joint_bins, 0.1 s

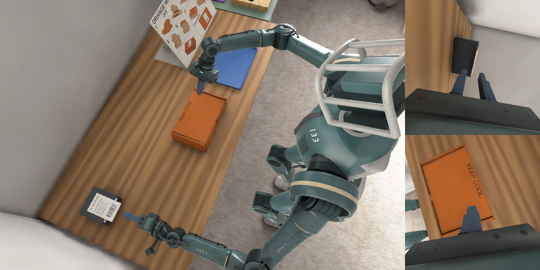R joints 75 33 -71 74 94 -75 -44, 580 -115 132, 9 47 -88, 98 -18 1, 0. L joints 20 47 -20 72 -14 2 153, 643 468 79, 99 -2 -11, 11 -3 99, 28. Torso joints 374. Base. Camera 266 474 1171, 20 -35 -91, -93 -37 -6

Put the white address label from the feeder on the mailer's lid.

128 128 128 128 128 128 128 0 129 128 127 126 128 129 128 64 128 128 128 128
